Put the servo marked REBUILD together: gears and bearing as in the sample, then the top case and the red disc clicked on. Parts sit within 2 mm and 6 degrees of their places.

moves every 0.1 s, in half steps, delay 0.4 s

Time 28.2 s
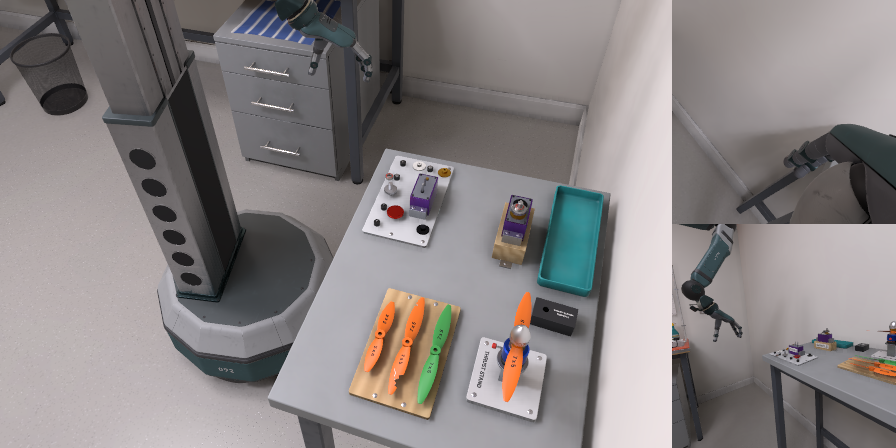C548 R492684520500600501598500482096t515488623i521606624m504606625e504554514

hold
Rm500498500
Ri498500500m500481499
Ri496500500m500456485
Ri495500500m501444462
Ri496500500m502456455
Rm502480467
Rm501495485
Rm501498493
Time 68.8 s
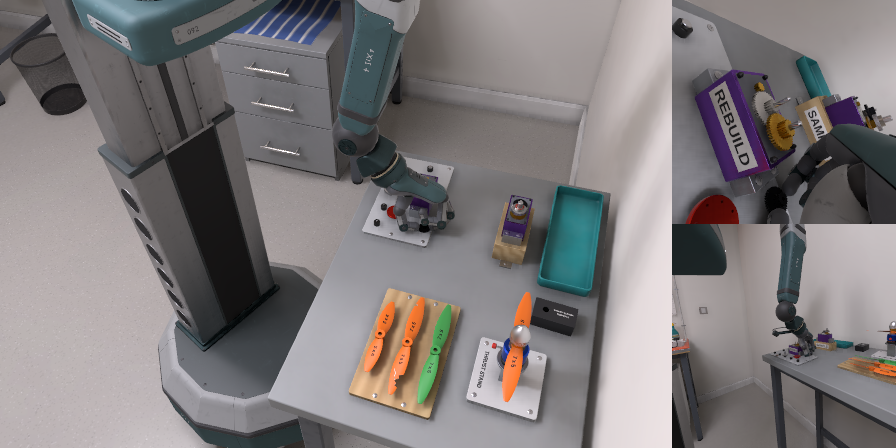C548 R528708427501596471600498498006t517531606i518561607m506543569e509569435

R505472550500486500500t499503502i500496501
R504492531i500496501
Rt500503500i501495500
Rt500503500i501495500
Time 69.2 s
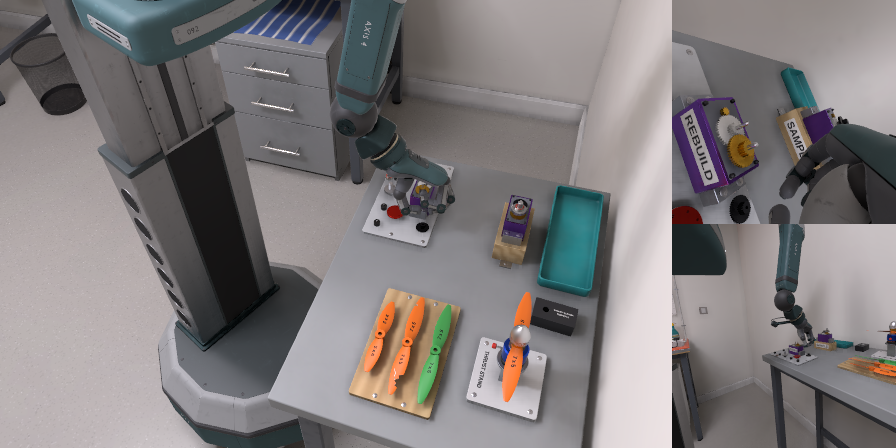C548 R528697429502596471600498499002t518534605i518559607m506544566e508559437

R499500499t500496500i499506500
R499496490500502500500t500488500i498516500
R497494479500506500500
R496506469500508500500
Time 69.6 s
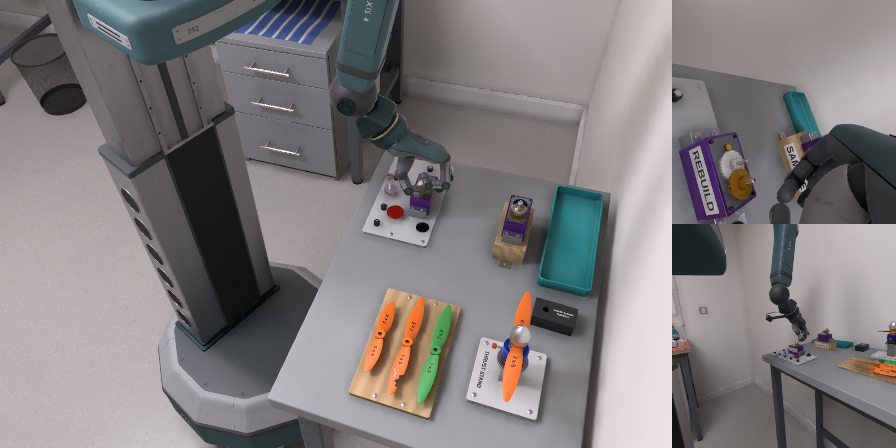C548 R529694435504596471600498505000t517537607i519553608m507543574e509555442

R496524469500508500500
R498540477500506500500
R499546487500504500500
R497546494
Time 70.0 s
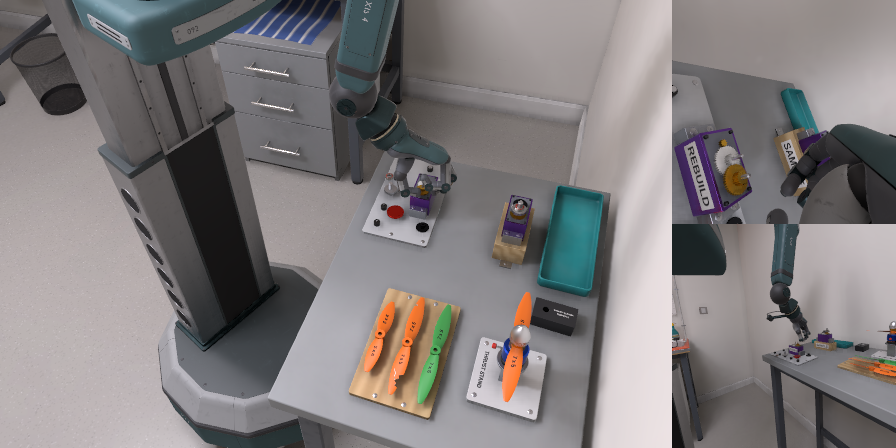C548 R528693432503596471600498502013t517527606i517567608m507544574e508555439

R497538497
R499524499
hold
hold
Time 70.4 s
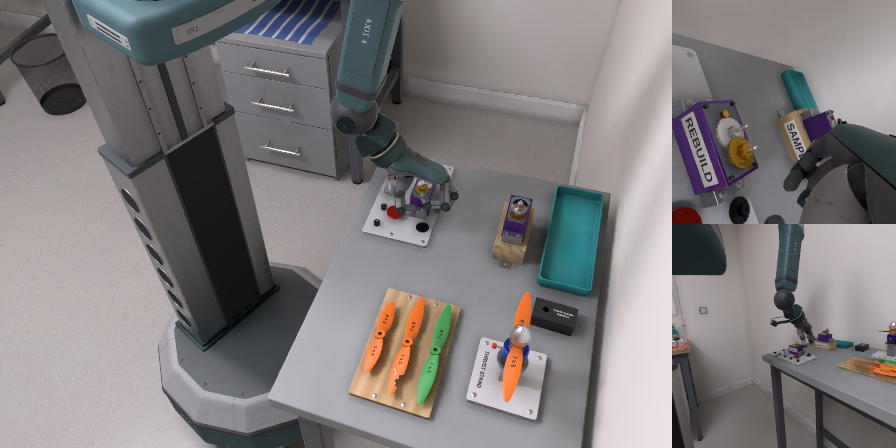C548 R528700428502596471600498499015t518526606i517568608m507544574e508562436

hold
R500506503
R501514507500498500500
R500518506
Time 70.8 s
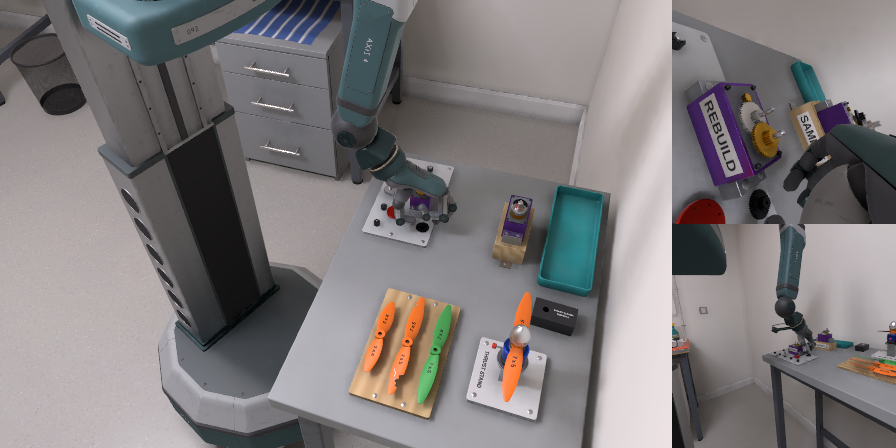C548 R528706428502596471600498498015t518526606i517568608m507544574e509567436

R500518503
R500516500
R500512500
R499506501
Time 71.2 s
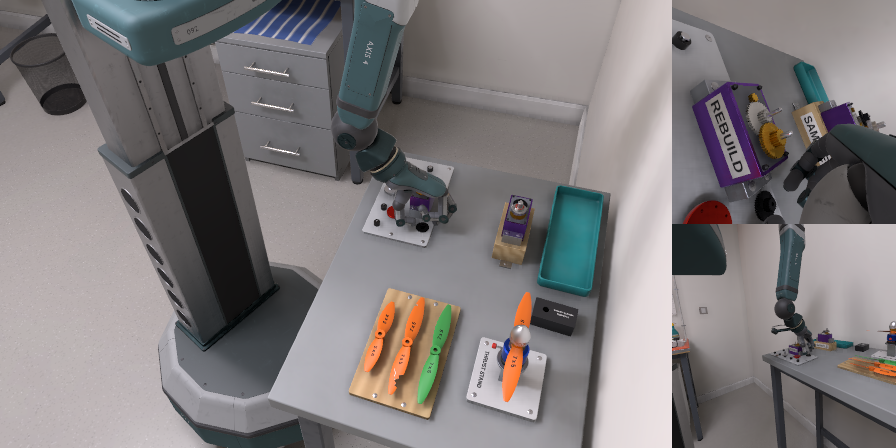C548 R528708429502596471600498499015t518526606i517568608m507544574e509570436

hold
hold
Rt500505500i500495500
R500500500
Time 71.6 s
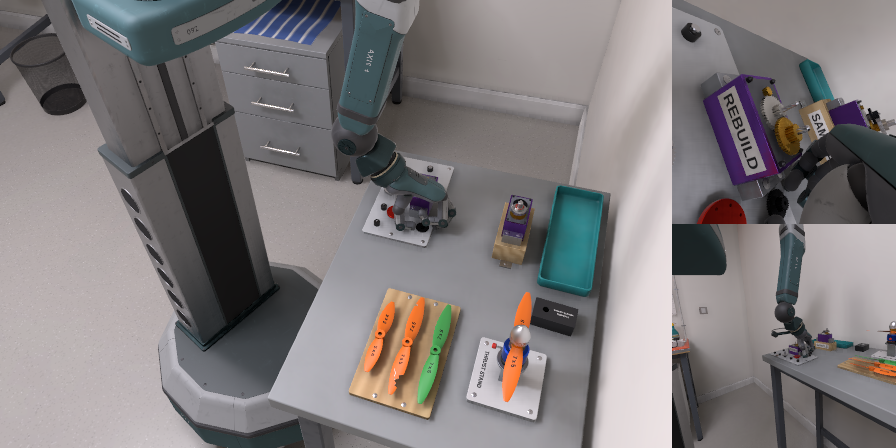C548 R528710429502596471600498499015t517526606i517568608m507544574e510572436

hold
Ri500495500
Ri500495500
Rt500501500
Rt500499499i500499499
Rt500502498i500498498m500500498
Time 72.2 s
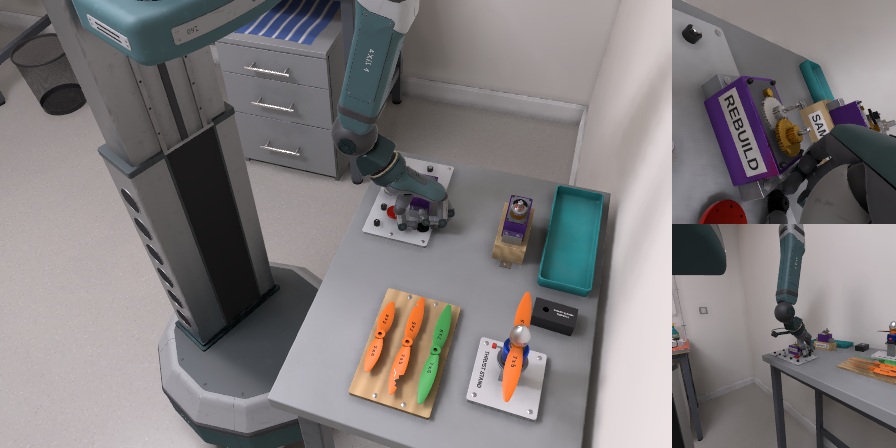C548 R528710429502596471600498499009t517530606i518564608m507544574e510572436

Rt501504497i501496497m500500497
hold
R500494500t501505498i501494498m500500497
R500486500m500500497
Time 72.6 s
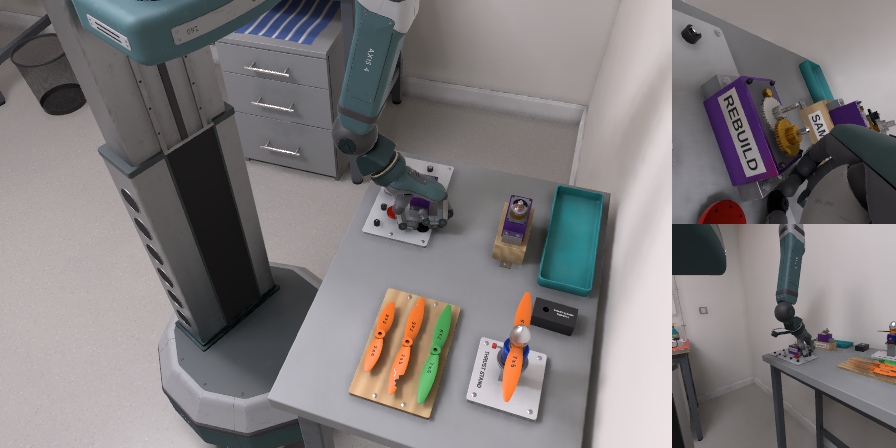C548 R528710429502596471600498499008t517529606i518561608m507544574e510572436

R500476500t500504498m500500497
R499464501m500500497
R501446504t500502499i501496498m500500497
R502434514500496500500t499501499m500500497
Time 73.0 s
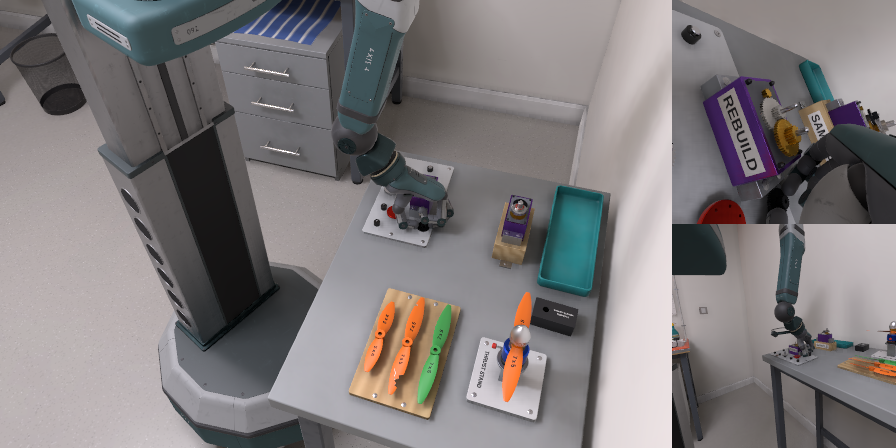C548 R528709429502596471600498499007t518531606i518562608m507544570e509570436

R504442540500488500500m500501498
R506460563500482500500
R508482566500482500500
R509494554500486500500m500500501
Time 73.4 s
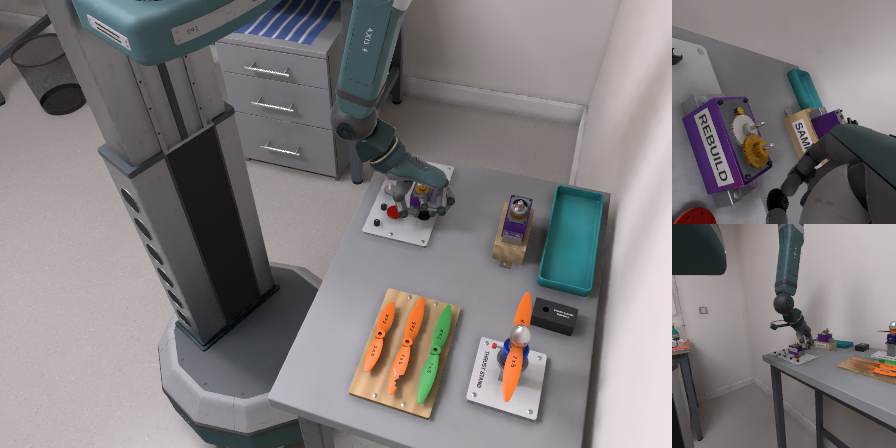C548 R528698430502596471600498500007t518531607i518562608m507544567e509560438

R505502541501490501500
R503502530500492500500
R502502517
R501500507500498500500
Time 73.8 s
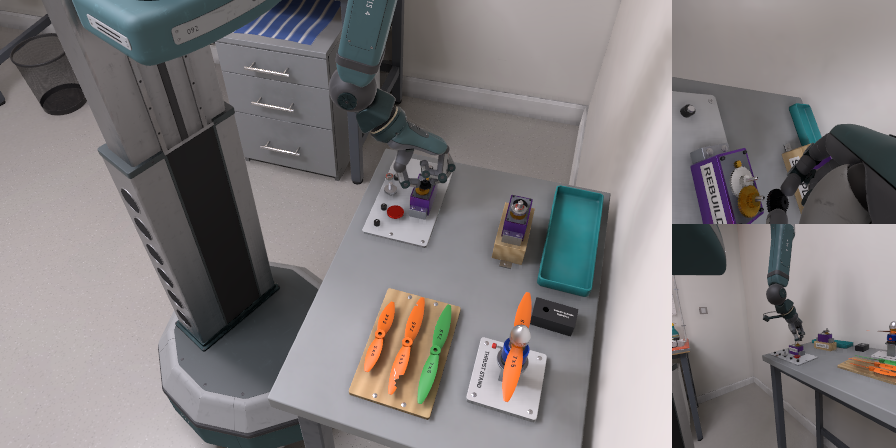C548 R530693441505596471599498511008t518530606i518562608m507545565e510555445

hold
hold
R500502500
R500504500
